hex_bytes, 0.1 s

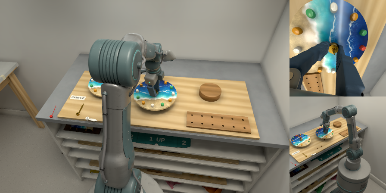R 20 706 755, 7 99 14, 40 -16 90, 25. Base. Camera 789, -4 71 71, 100 5 0

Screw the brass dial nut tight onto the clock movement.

7FB7FE8008017ED864D5A800800800
